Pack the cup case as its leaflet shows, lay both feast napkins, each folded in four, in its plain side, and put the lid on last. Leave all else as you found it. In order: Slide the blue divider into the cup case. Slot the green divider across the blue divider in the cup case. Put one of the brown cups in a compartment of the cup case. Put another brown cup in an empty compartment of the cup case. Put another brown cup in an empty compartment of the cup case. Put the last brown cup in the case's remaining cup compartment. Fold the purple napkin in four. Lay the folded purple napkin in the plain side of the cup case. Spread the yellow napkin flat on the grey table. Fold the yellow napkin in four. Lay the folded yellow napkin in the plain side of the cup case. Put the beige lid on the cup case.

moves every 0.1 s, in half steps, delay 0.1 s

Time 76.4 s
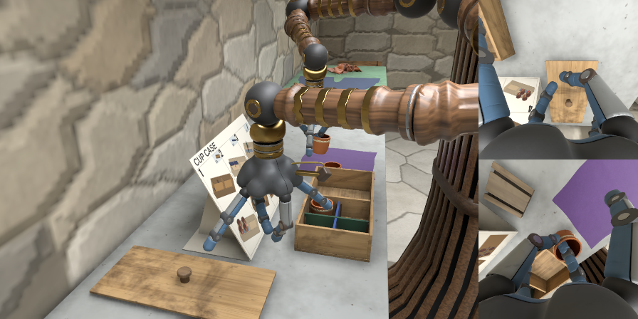C521 R557610581503599515598501478000t500493678i615500677m500509679r385500677e552511670 L511612433504600502546500411013t500516679i646500658m500484679r355500658e595528374

R522500380500468500500e425524366 L464488444496498506500
R520504380500468500500 L478492468
R520506380500468500500 L492494486
R522508380500468502500 L500496498
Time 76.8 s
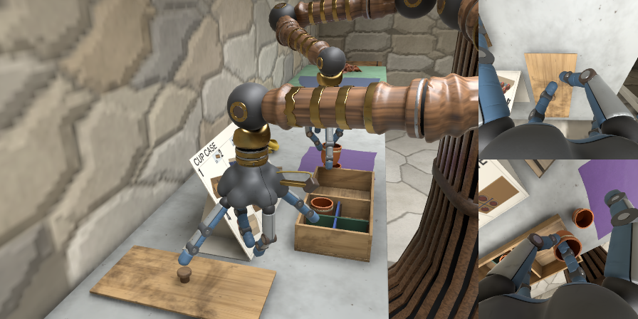C521 R561610558499599516600501499000t500493678i615500677m500509679r385500677e535516640 L502610420501600501547501412013t500516679i646500658m500484679r354500658e595525374

R522508380500468502500
R522508380500468500500e483512356
R520508380502468500500e491504358
R520508380502468502500e501504360
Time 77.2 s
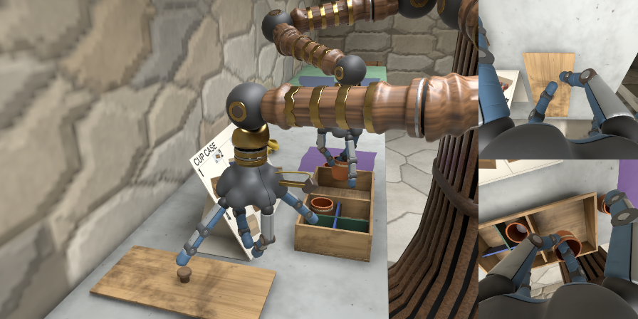C521 R565612527494598518596501526000t500493678i615500677m500509679r385500677e528520607 L501610419500600500547500412013t500516679i646500658m500484679r355500658e595525374

R520508386500470502500e510506376
R516506400500474500500e516506394
R512504428500480500500e514500424
R508502456500488500500
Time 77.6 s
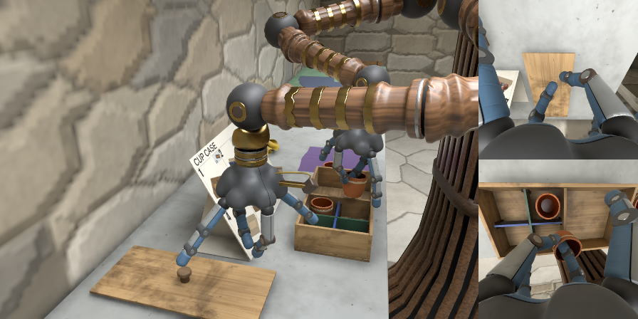C521 R569614502490598519588500547000t500493678i615500677m500509679r385500677e530521579 L501610419500600500547500412013t500516679i646500658m500484679r354500658e595525374

R504500482
hold
hold
hold
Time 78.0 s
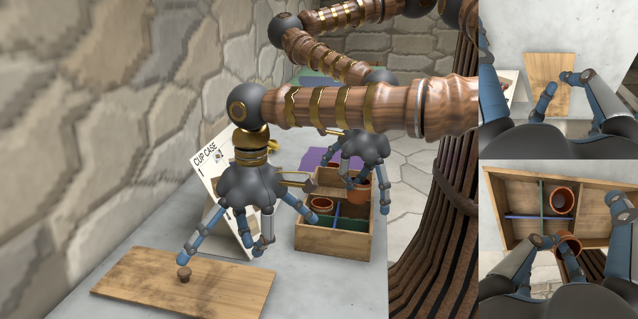C521 R570615496489598519585499552000t500493678i615500677m500509679r385500677e532521572 L501610419500600500547500412013t500516679i646500658m500484679r355500658e595525374

R502498502498498500500
hold
hold
L502496504
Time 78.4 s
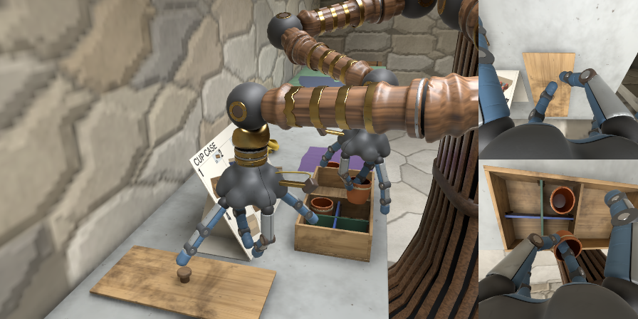C521 R570615496489598518585500553000t500493678i615500677m500509679r385500677e531521573 L502610419500600500547500412013t500516679i646500658m500484679r355500658e595525374

hold
hold
hold
R500508500504500494500
R500518500506500490500
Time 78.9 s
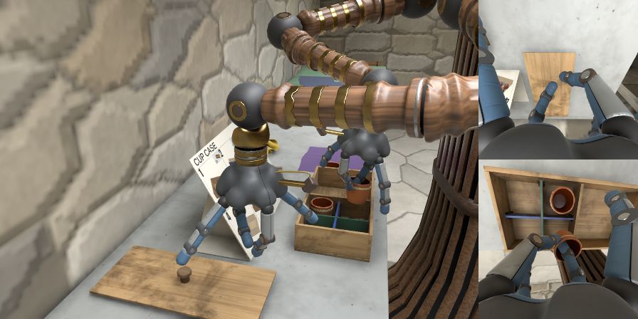C521 R570615496489598518585500553000t500493678i615500677m500509679r385500677e531521573 L501609419500600500547500412013t500516679i646500658m500484679r355500658e595525374

R500532500506500490500
R500544500504500492500
R502550502
R504548502 L504498502
